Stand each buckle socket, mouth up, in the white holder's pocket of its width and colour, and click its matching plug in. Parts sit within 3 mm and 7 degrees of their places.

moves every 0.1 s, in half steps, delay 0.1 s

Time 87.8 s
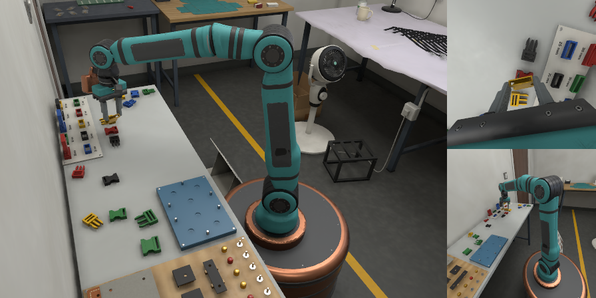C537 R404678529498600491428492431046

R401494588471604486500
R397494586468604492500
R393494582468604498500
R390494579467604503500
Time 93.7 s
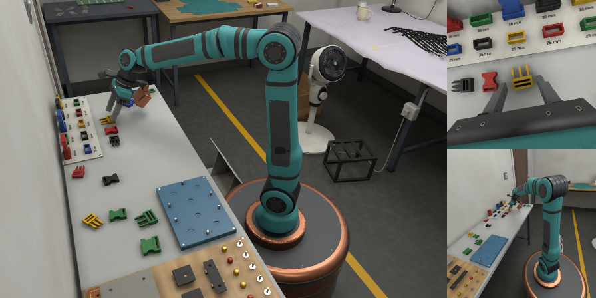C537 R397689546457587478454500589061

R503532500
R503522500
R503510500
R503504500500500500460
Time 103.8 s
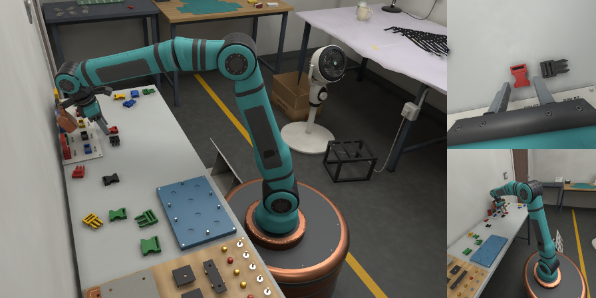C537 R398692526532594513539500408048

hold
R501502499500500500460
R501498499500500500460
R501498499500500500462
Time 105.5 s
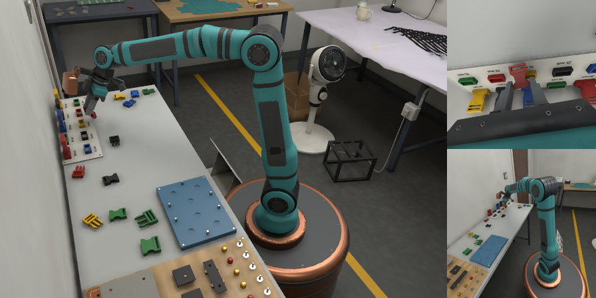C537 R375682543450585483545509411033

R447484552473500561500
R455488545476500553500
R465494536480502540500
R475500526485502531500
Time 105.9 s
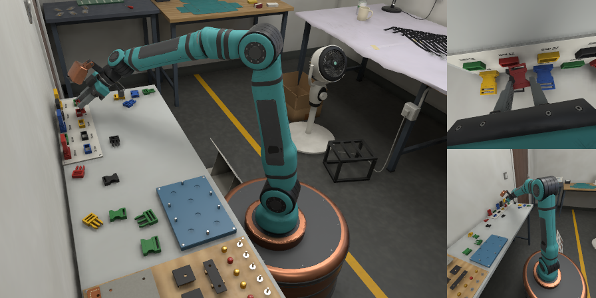C537 R366679551424559471542510410033

R487502515
R494500508
hold
hold
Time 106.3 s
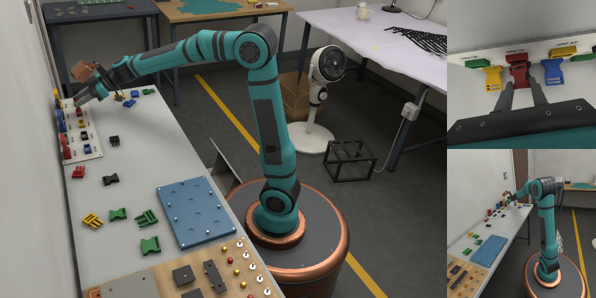C537 R362680554417547469540510409033

hold
R503502500
R501508499497500500500
R500508494
R499506490
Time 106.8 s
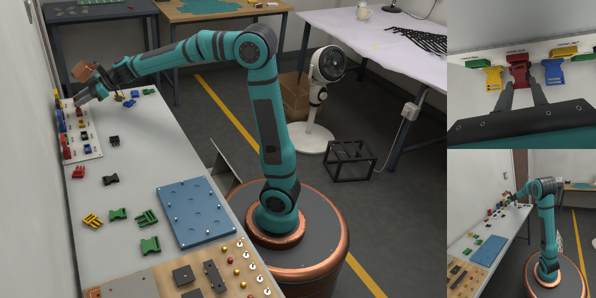C537 R362680554417546469540510409033

R500506494494500503500
R503508500491500505500
R504514504486500508500
R504518507484500509500
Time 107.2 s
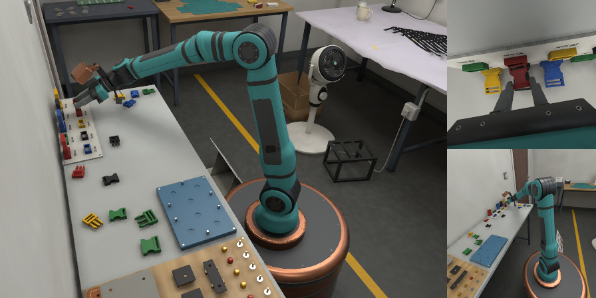C537 R362681553417545467540507409033

R504514504488500508500
hold
R503500500497500503500
hold
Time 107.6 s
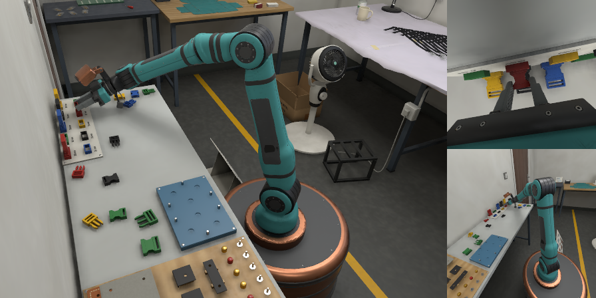C537 R362684554415539464540503408033

hold
hold
R503500500500500500529
hold
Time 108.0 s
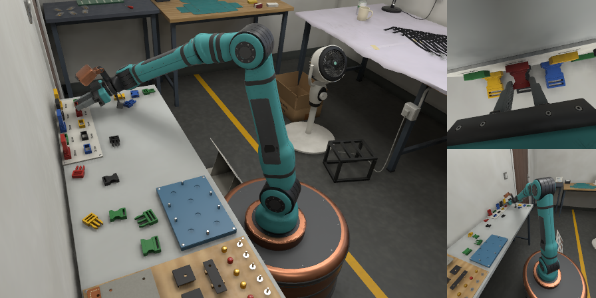C537 R362684554415538464540502408034

R503498500
hold
R506482500
R510460502
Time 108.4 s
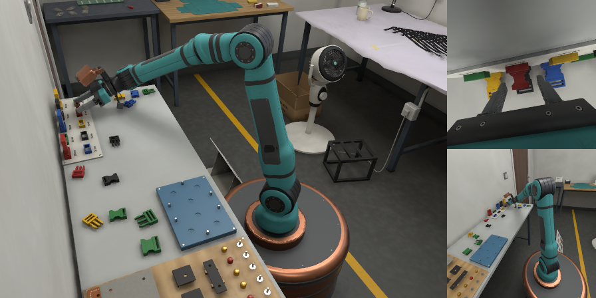C537 R362684554415538464540502408062

R520430501501496499500
R531400498503490494500
R546398482510470485500
R559418455521442472500
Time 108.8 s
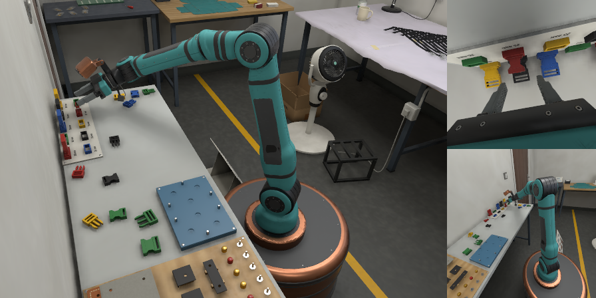C537 R365674554417540462542502409062

R570454431532418461500
R572484416541404456500
R571500409548400458500
R565506406553398463500
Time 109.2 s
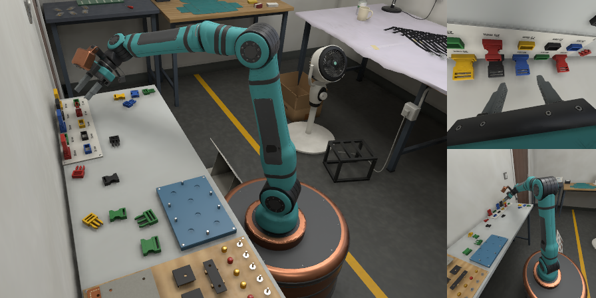C537 R375667544446561442576505435062

R560508400559396472500
R551512397561394481500
R546514394563396488506
R540516391562396496500
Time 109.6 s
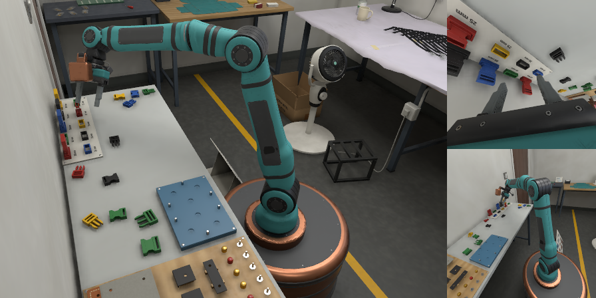C537 R384668528488585448599505487062

R535520388563396506500
R529520385560396515500
R523522385559398524500
R518524385554398531500
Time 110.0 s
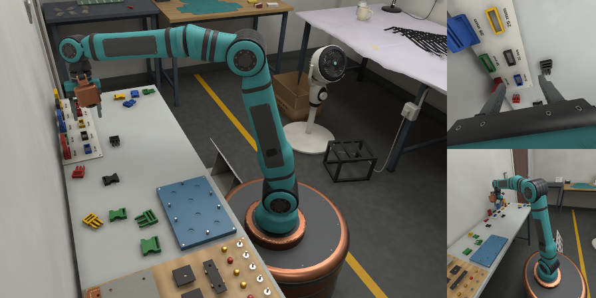C537 R389672511506598479590504543068

R513526383548400540500
R508528380542400545500
R502530380535402549500
R498534378528404553500
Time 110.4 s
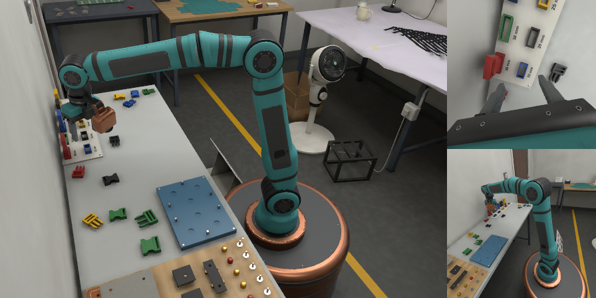C537 R391677492488599505553502585068

R494538385520412553500
R490540396511422547500
R491540418504438540500
R491540440502454528500
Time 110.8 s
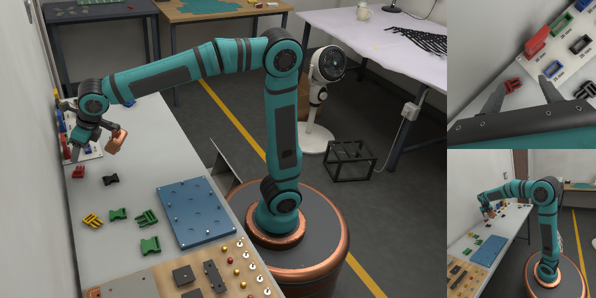C537 R390683475460592503508500600068

R494532462499472520500
hold
hold
R501500499499498501500
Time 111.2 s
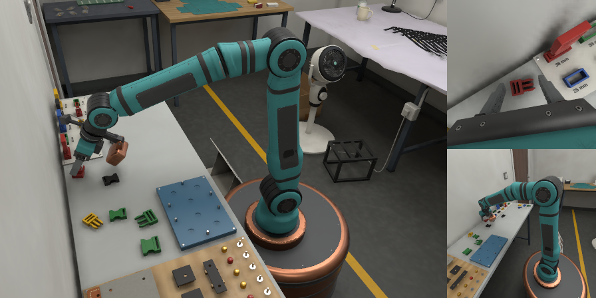C537 R388688468450587496492499600068

hold
hold
hold
R504514502
R506530500
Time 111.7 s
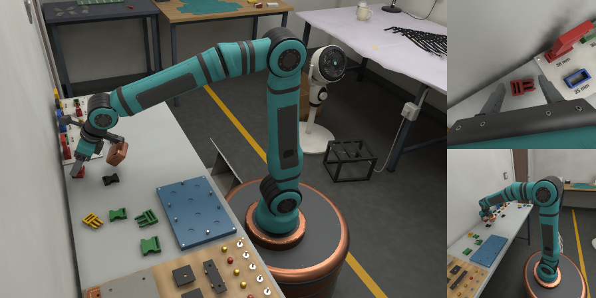C537 R388689468450587496491500600068

R506534500
R506524500
hold
R503502500500500500460
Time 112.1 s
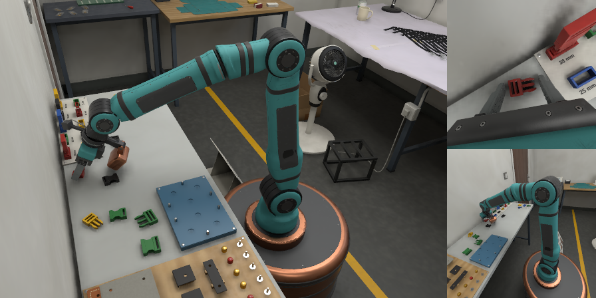C537 R389693468450587496491500600068

R503498500500500500460
R501498501500500500460
R503498500500500500490
R504496502500502500490
R513486505500508500490
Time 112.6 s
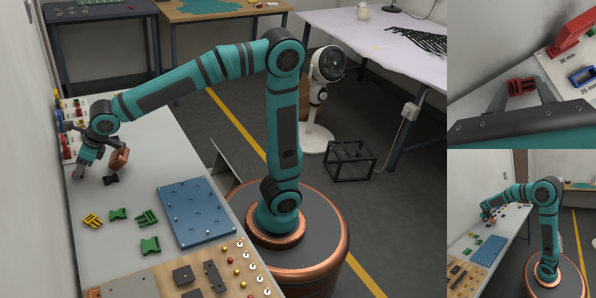C537 R389694468450587496491500600053

R525474509500518500500
R550468521500536500500
R574470532500554500500
R594482541500570500500
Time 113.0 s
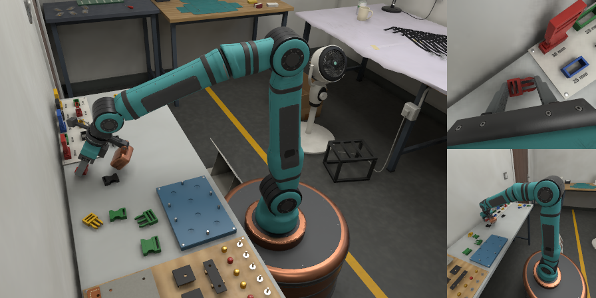C537 R392691470450587499499500600053

R605492547501578501500
R600504546501576501500
R589510540500568500500
R570516530500552500500
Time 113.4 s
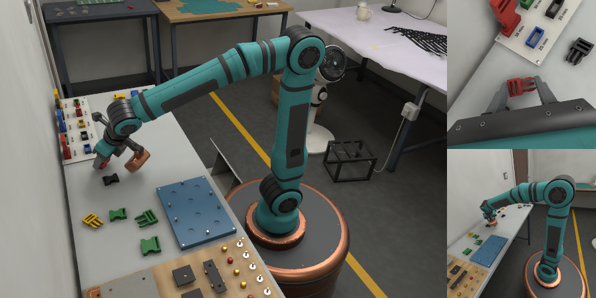C537 R408690477454587521541500591053

R549518520500538500500
R529516511
R515512508
hold
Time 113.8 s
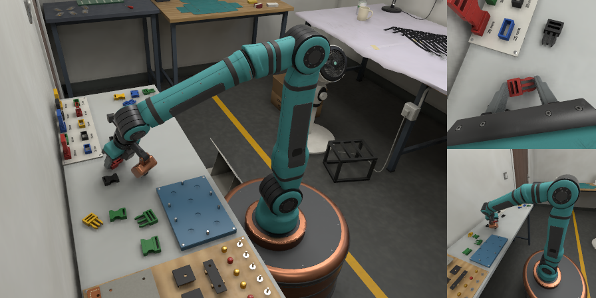C537 R416693481459586529559500581053

hold
hold
hold
R501498499500500500515
hold
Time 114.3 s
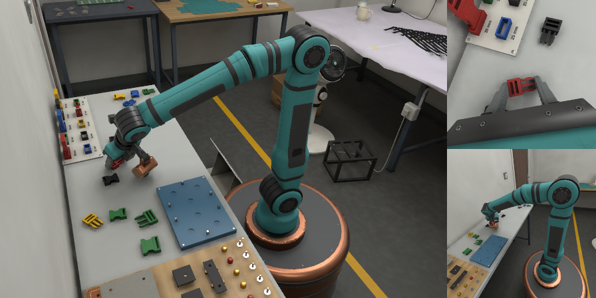C537 R416694481460587530559500581053

hold
hold
R504486499500502500500
R507466496500506500500
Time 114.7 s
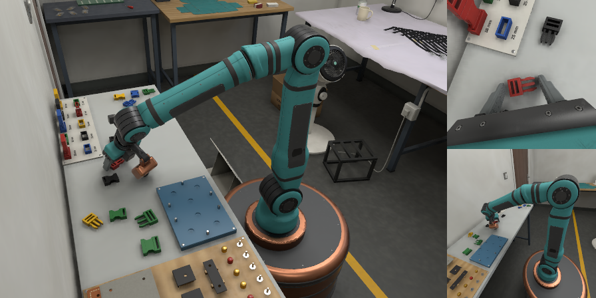C537 R416694481460587530559500580068

R509452495499524499500
R507450493496550496500
R503460492492580494500
R499472490490602493500
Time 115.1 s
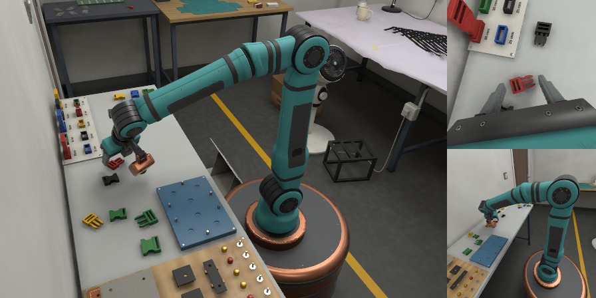C537 R417687480466587534571500570068

R497482491489614494480
R497490491487618495500
R499496493487620498500
R497502494489618500500
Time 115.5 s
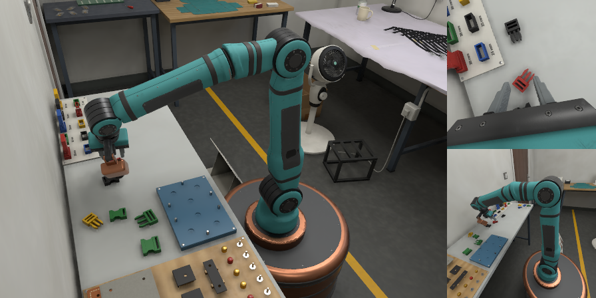C537 R416685479492591541598500517048

R497506494490610501500
R496510496490596501500
R499514496491578503500
R499516496494558503500
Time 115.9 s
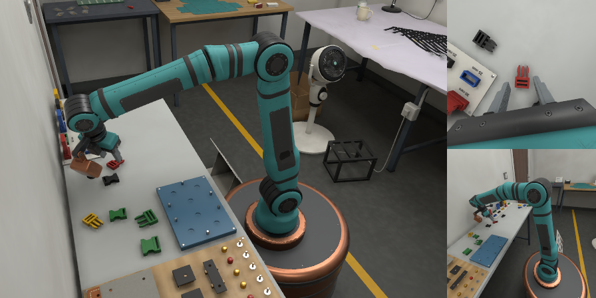C537 R415686478515593533592500460048

R500514497497540503500
hold
R501502499
hold
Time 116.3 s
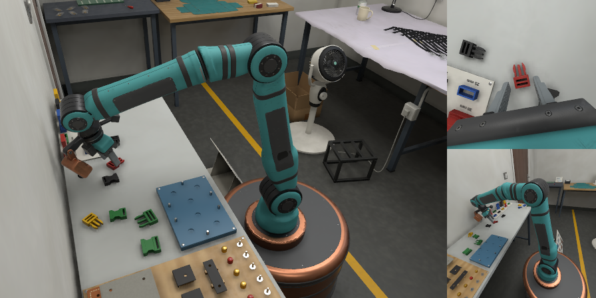C537 R415689477520594528581500441048

R503498500
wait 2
R503516500
R501530501
R501534501
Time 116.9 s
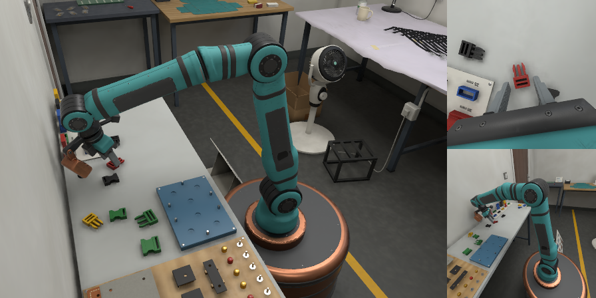C537 R415689477520594528580500440048

R501524501
hold
R503502500500500500460
R503498500500500500460
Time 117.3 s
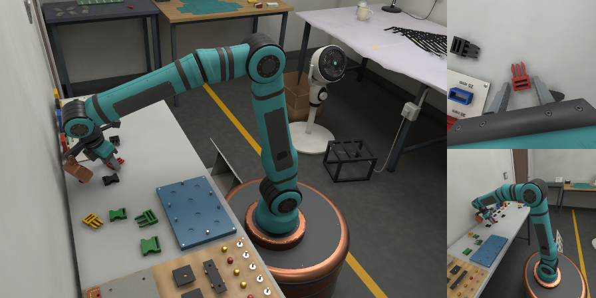C537 R415694477520594528580500440048

R503498500500500500464
hold
R501496501499500501500
R497480511496502504500
R486462526488504508500
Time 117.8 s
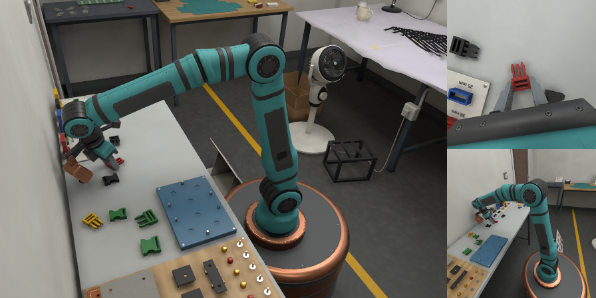C537 R415694477520594528580500440034

R467444556475510520500
R448434585462516530500
R430434610452520542500
R420438628446524551500
